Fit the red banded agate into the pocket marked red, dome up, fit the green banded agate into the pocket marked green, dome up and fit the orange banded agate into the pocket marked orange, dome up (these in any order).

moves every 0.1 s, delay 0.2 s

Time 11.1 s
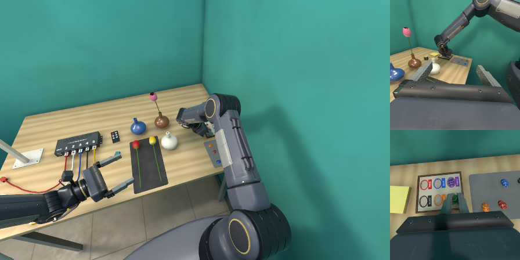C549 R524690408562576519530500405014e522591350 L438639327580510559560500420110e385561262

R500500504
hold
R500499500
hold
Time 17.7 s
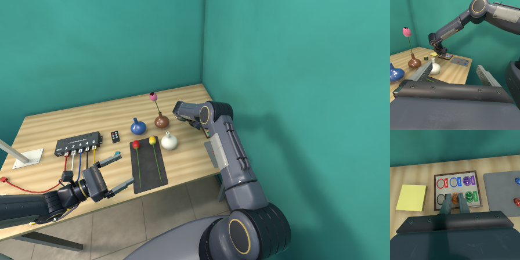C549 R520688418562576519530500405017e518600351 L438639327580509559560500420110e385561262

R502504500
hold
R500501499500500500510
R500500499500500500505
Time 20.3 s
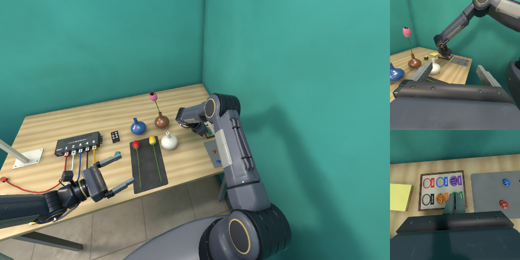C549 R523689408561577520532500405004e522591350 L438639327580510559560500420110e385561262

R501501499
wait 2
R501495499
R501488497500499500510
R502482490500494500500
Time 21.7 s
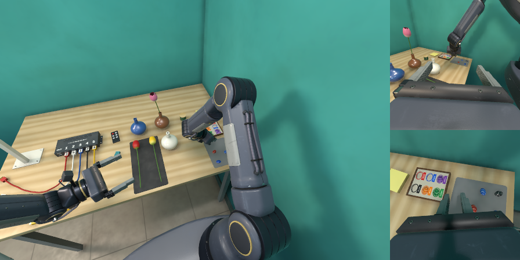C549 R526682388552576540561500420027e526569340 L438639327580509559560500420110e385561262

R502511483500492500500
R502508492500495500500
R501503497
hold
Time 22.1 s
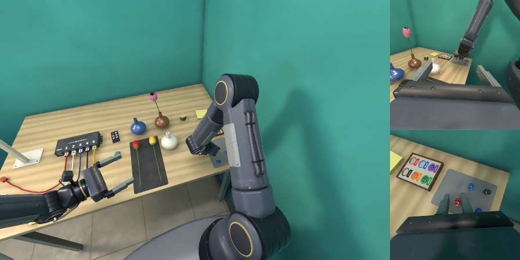C549 R527687378545576547573500431027e526568340 L437639327580509559560500420110e385561262

hold
hold
R501507499500501500500
R502514499500501500495
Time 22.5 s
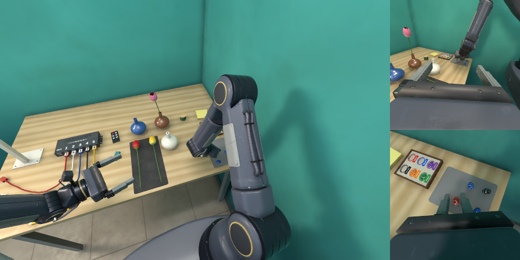C549 R527687378544576548573500432027e526568340 L438639327580510559560500420110e385561262

R502515499500501500500
R501510499500501500500
hold
hold
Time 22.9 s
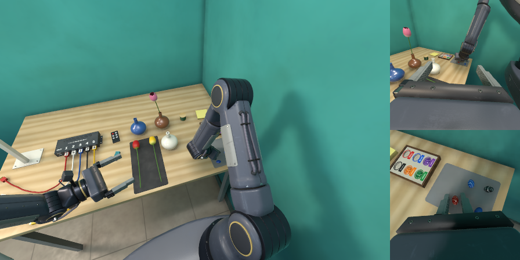C549 R528692378545576547572500431023e524573343 L438639327580510559560500420110e385561262

R499501500500500500496
hold
R500501500500500501497
hold
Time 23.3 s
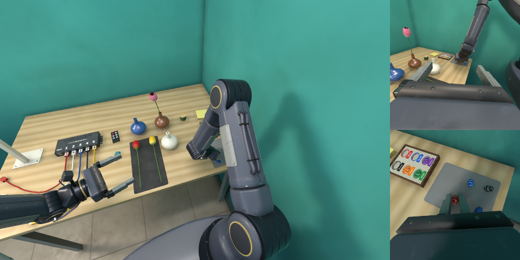C549 R528692378546576547572500430018e524573343 L437639327580509559560500420110e385561263

R500501500500500501496
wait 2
R500495499
R500488501
R501480513501504500500
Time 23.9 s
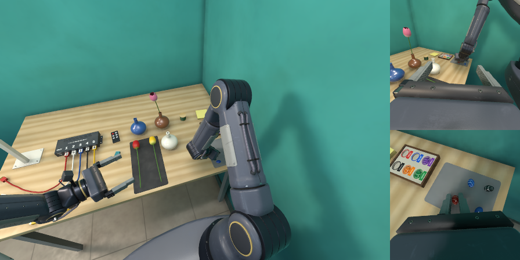C549 R528692378545576547572500430017e524572343 L437639327580509559560500420110e385561263

R501478526501508500500
R501481539502511501500
R501487545502512502500
R501492549502513501500
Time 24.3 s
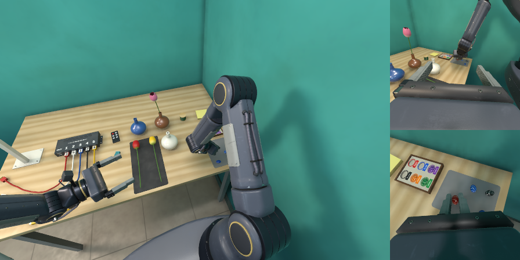C549 R528685385548576544566501425017e527569341 L438639327580509559560500420110e385561262

R500496549502512501500
R500498550503512501500
R501499549503512501500
R500503549503512501500
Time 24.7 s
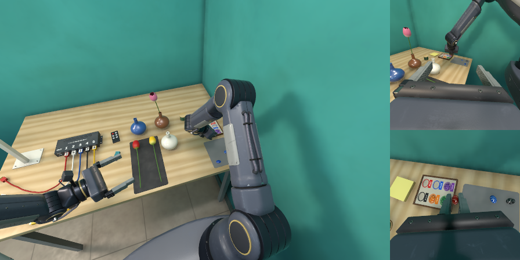C549 R528682406554576536552504414017e527578346 L438639327580510559560500420110e385561262

R499506547502512502500
R499509536502509501500
R500511524502507501500
R501508512
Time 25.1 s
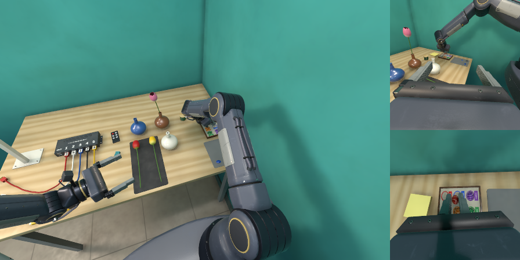C549 R528684426559576528535507407017e524597352 L438639327580510559560500420110e385561262

R501503504
R500499500501500500500
hold
hold
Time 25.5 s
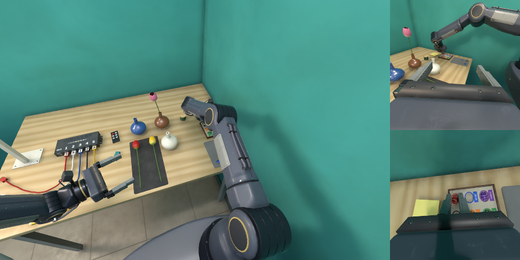C549 R528687431560576526531508405017e522604353 L438639327580510559560500420110e385561262

hold
R503502500
R504504501
R504505501
R502503500
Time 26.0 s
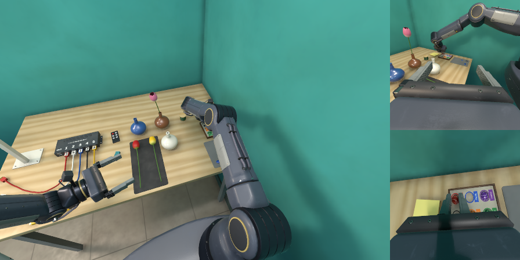C549 R529688431560576526531509405017e522605353 L438639327580509559560500420110e385561262

R500502499
R500501499500500500510
R500500499500500500504
hold
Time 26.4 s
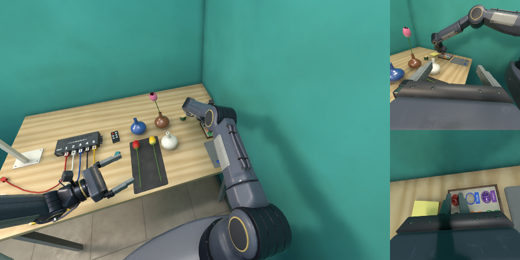C549 R529690431560576526531509405017e522606353 L438639327580510559560500420110e385561262

hold
hold
hold
hold
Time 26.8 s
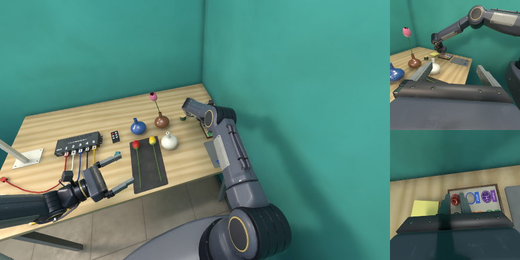C549 R529690431560576526531509405021e522606353 L438639327580510559560500420110e385561262

hold
R501493499
R501484498500500500540
R501471496500500500540
R501461492500500500540
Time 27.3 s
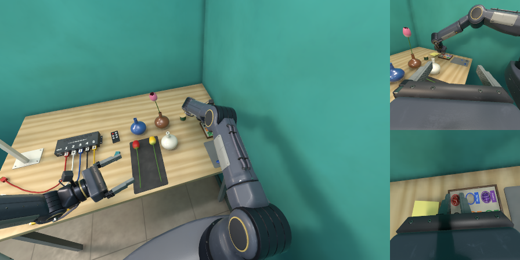C549 R529687431560576526531509405021e523604353 L438639327580510559560500420110e385561262

R502455485500500500540
R503456479500500500540
R502465479500501500540
R502475482500501500540
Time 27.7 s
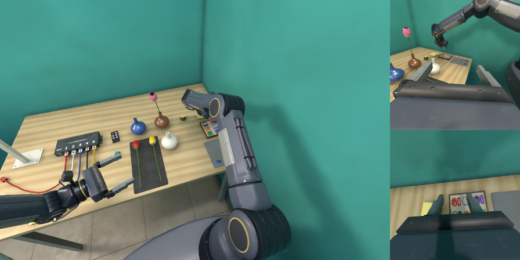C549 R530670426560576527531509405070e527586349 L438639327580509559560500420110e385561262

R502487489
hold
hold
hold
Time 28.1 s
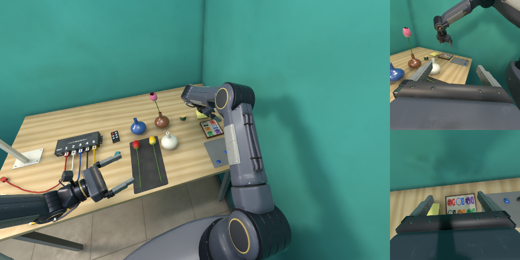C549 R530663421560576527531509405110e529579346 L438639327580509559560500420110e385561262

hold
hold
R500499499
hold
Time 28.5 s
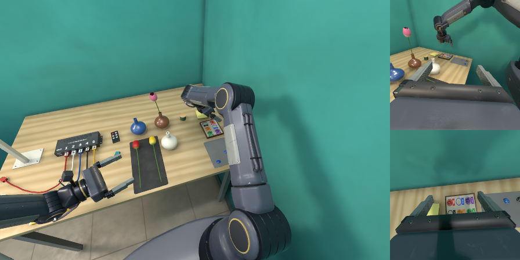C549 R530664421560576526531509405110e529579346 L438639327580510559560500420110e385561262

hold
hold
hold
hold
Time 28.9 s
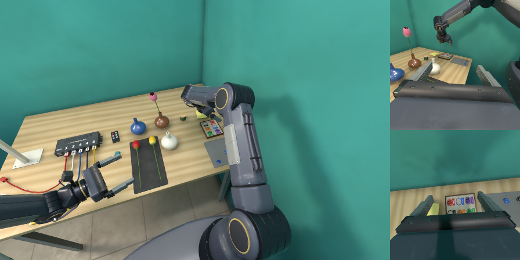C549 R530663421560576526531509405110e529579346 L438639327580510559560500420110e385561262

done
